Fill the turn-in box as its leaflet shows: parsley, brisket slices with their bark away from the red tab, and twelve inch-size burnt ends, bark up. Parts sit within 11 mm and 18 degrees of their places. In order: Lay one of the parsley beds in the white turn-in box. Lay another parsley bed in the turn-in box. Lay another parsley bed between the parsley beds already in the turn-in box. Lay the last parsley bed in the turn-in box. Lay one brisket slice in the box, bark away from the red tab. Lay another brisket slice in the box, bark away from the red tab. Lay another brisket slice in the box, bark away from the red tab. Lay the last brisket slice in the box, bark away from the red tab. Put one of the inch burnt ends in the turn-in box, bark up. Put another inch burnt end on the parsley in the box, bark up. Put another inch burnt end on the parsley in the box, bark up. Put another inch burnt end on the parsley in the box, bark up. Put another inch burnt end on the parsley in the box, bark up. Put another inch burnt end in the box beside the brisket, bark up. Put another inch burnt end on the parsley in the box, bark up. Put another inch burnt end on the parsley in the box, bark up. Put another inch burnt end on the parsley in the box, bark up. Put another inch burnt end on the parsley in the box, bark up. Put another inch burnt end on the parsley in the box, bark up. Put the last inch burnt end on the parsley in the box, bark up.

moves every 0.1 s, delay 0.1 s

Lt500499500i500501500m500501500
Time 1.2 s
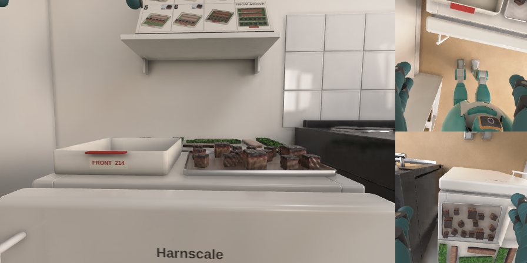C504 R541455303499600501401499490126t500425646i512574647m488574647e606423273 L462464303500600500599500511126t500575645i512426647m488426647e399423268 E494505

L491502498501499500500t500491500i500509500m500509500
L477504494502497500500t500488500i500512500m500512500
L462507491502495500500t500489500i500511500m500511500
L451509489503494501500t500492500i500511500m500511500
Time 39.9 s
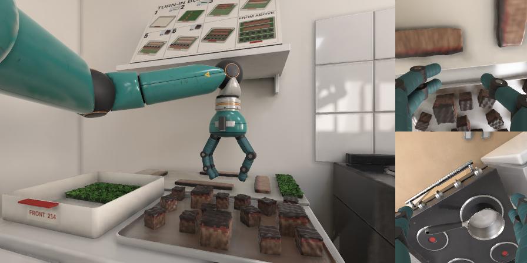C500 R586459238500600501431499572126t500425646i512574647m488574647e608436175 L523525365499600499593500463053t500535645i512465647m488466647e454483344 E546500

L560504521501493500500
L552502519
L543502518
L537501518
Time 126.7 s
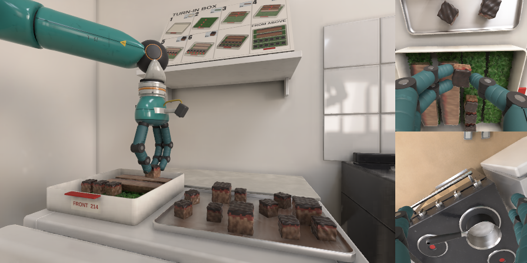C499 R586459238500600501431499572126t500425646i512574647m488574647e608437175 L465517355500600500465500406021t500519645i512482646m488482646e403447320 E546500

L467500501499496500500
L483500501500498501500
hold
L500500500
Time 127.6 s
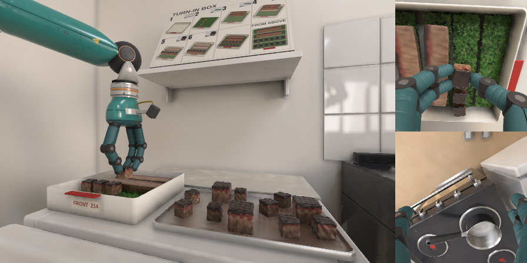C500 R586459238500600501431499572126t500425646i512574647m488574647e608437175 L459521355500600500467500406021t500519645i512482646m488482646e399445314 E546500

L499520500
L500512500t500499500i500499500m500501500
Lt500502500i500497500m500497500
Lt500504501i500496501m500496501
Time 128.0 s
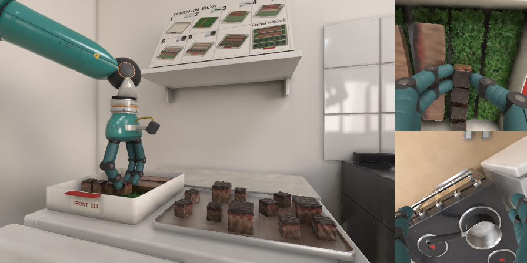C500 R586459238500600501431499572126t500425646i512574647m488574647e608437175 L459527355500600500467500406022t500520645i512481646m488482646e400445316 E546500

Lm500496500
Lt500503500i500498500
hold
Lt500501500
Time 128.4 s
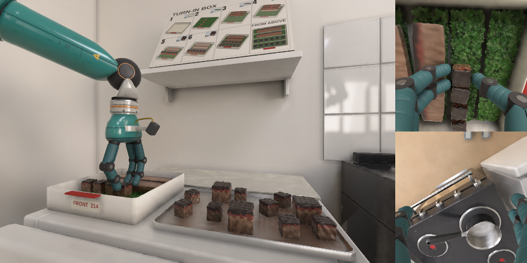C500 R586459238500600501431499572126t500425646i512574647m488574647e608437175 L459527355500600500467500406030t500524645i512478646m488478646e400445316 E546500

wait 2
L501491500t500501500i500498500m500498500
L503483499
L510484496500499500500
L518491491t500501500
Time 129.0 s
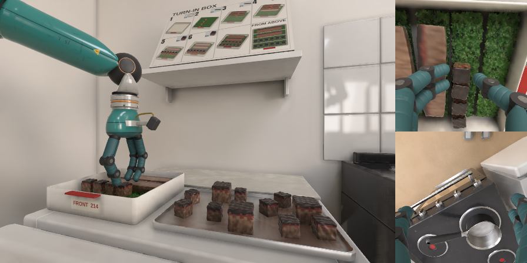C500 R586459238500600501431499572126t500425646i512574647m488574647e608437175 L460522354500600500467500406032t500525646i512476646m488476646e400445315 E546500

L532497485500498500500
L545500480500497500500
L553501476500497500500
L557501473500497500500
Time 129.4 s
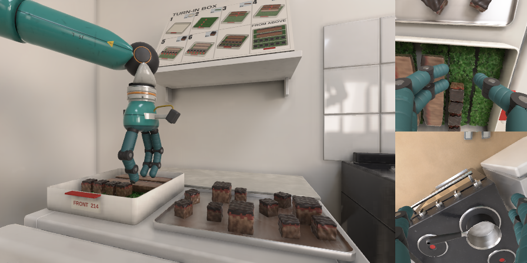C500 R586459238500600501431499572126t500425646i512574647m488574647e608437175 L478521346500600500471500404033t500526646i512476646m488476646e408451325 E546500

L557502472500497500500
L555502474499497499500e547520530
L544501479499497499500
L531500486500498500500
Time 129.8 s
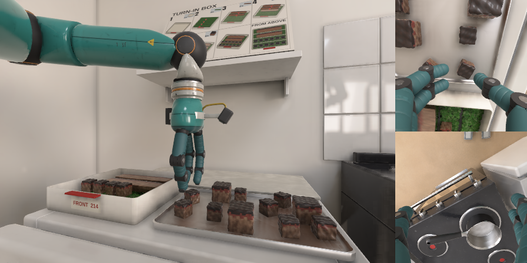C500 R586459238500600501431499572126t500425646i512574647m488574647e608436175 L501521335500600500475500403033t500526646i512476646m488476646e427460338 E546500

L516501492
hold
L500500500
hold
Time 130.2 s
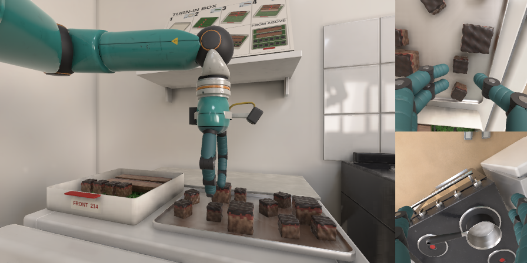C500 R586459238500600501431499572126t500425646i512574647m488574647e608437175 L505521333500600500476500403033t500526646i512476646m488476646e432461340 E546500

L500502500
L500509500500501500500
L500517500500502500500
L500520500500502500500
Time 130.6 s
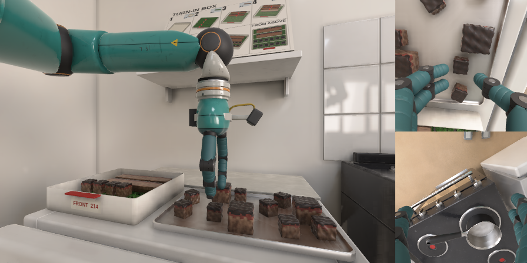C499 R586459238500600501431499572126t500425646i512574647m488574647e608437175 L505524333500600500475500403033t500526646i512476646m488476646e432463340 E546500

L500519500500502499500
L500511500
hold
L500500500
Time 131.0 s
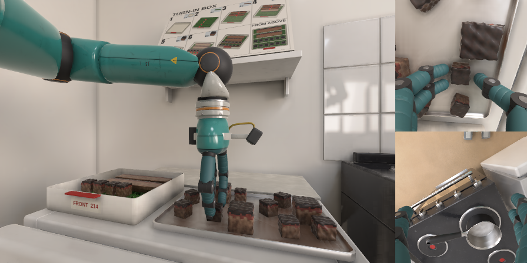C500 R586459238500600501431499572126t500425646i512574647m488574647e608437175 L506530333500600500473500404033t500526646i512476646m488476646e432464341 E546500

Lt500496500i500504500m500504500
Lt500495500i500505500
Lt500495500m500504500
Lt500495500i500505500m500504500
Li500502500m500502500
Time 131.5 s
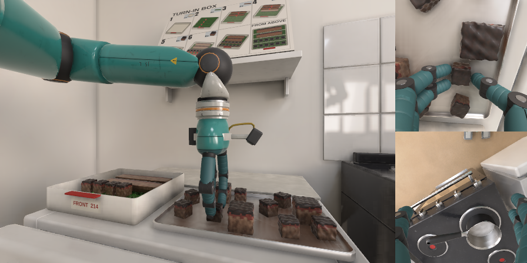C500 R586459238500600501431499572126t500425646i512574647m488574647e608437175 L506530333500600500473500404023t500520646i512480647m488480646e432464341 E546500

Lt500497499i500503500m500503500
Lt500496498i500503499m500503499
Lt500497499
hold
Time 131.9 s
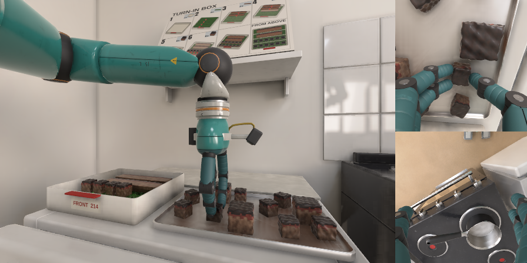C500 R586459238500600501431499572126t500425646i512574647m488574647e608437175 L506530333500600500473500404019t500518645i512482647m488482646e432464341 E546500

hold
L500488500
L498478501
L492479504500501500500
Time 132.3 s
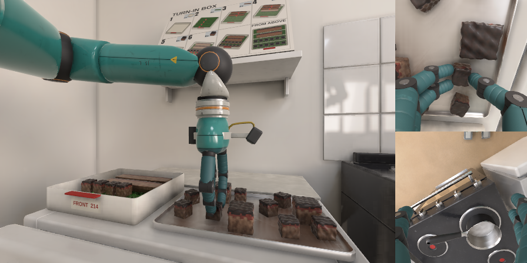C500 R586459238500600501431499572126t500425646i512574647m488574647e608437175 L505526333501600500473500404019t500518645i512482646m488482646e431463340 E546500

L485485508
L475491513500501501500
L465494518500501501500
L459491520500502500500
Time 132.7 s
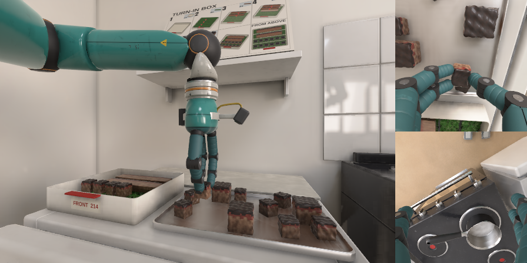C500 R586459238500600501431499572126t500425646i512574647m488574647e608437175 L497521337500600500471500404019t500518645i512482646m488482646e421458335 E546500

L457487521
L456490522500502500500
L455496522
L459499520500502501500
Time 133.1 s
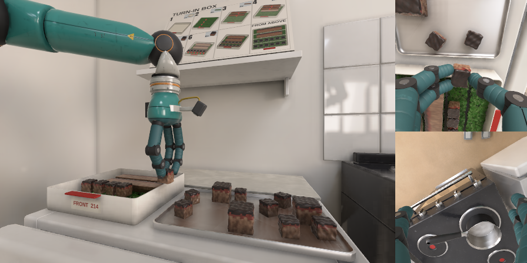C500 R586459238500600501431499572126t500425646i512574647m488574647e608437175 L475517348500600500469500405019t500518645i512482646m488482646e406449323 E546500

L468499516e484492482
L482500508
L495500503
hold
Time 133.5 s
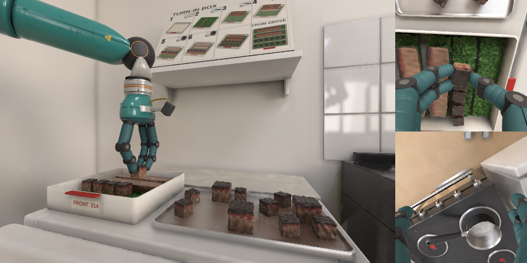C500 R586458238500600501431499572126t500425646i512574647m488574647e608436175 L466517352500600500467500406019t500518645i512482646m488482646e402446318 E546500

hold
L499510500500498500500
L499520500500497500500
L499523501500497500500
